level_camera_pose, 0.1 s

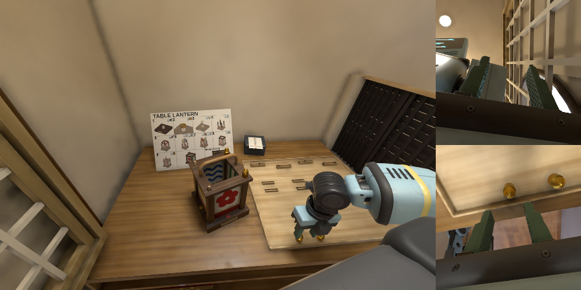R 279 528 265, 1 100 0, 100 -1 9, 43. L -283 404 -74, -19 -88 44, -96 7 -26, 52. Base. Camera 1455, 0 57 82, 100 0 0
R570632316501600500600499509043 L429601232481412544404507474052 B500500500

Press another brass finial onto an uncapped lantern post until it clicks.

hold
